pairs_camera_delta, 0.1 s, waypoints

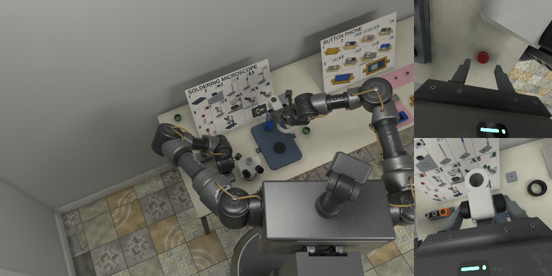R 310 -118 1636, -19 -17 97, 92 -37 12, 84. L 82 190 1725, 5 43 90, 49 77 -40, 55. Base. Camera 1704, -6 -43 -90

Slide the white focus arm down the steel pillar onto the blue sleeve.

R: position x=+4 y=+28 z=+59 rotation rx=+0.1 ry=+0.2 rz=+0.2 grip=-14 | L: position x=+0 y=+0 z=-1 rotation rx=+0.5 ry=+0.6 rz=-0.3 | base forward=+0 left=+0 turn_left=+0.0
